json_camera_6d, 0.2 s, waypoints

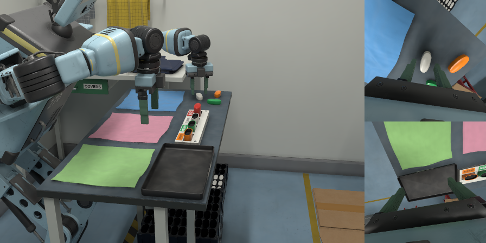R -92 -27 1270, 2 93 38, 18 -37 91, 110. L 73 -130 1922, 1 92 38, 98 -8 16, 46. Base. Camera 642, -2 -93 -38
{"right": {"position": [-0.092, -0.027, 1.270], "rotation": [-0.984, -0.052, 0.169, 0.176, -0.374, 0.910], "gripper": 0.110}, "left": {"position": [0.073, -0.130, 1.922], "rotation": [-0.178, -0.375, 0.910, 0.984, -0.076, 0.161], "gripper": 0.046}, "base": [0.000, 0.000, 0.000]}

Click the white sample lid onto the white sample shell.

{"right": {"position": [-0.092, -0.027, 1.270], "rotation": [-0.984, -0.052, 0.169, 0.176, -0.374, 0.911], "gripper": 0.110}, "left": {"position": [0.074, -0.117, 1.928], "rotation": [-0.178, -0.376, 0.910, 0.984, -0.076, 0.161], "gripper": 0.046}, "base": [0.000, 0.000, 0.000]}
